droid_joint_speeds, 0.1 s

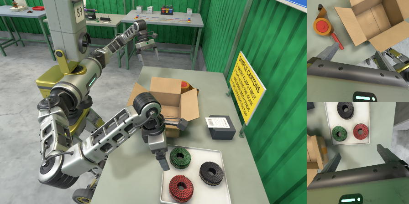R joints 94 57 -64 92 86 -105 23, 497 -322 252, 27 5 -96, 17 -98 0, 110. L joints 87 82 -48 121 110 -97 5, 356 298 274, 34 -28 -90, -65 -76 0, 110. Torso joints 314. Base. Camera 495 -676 753, -9 77 -63, 99 13 2

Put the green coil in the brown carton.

[-0.09, -0.11, -0.06, -0.08, -0.01, 0.04, -0.07, 0.04, 0.00, 0.00, 0.00, -0.01, 0.00, 0.00, -0.01, 0.00, 0.000, 0.000, 0.000, 0.00]
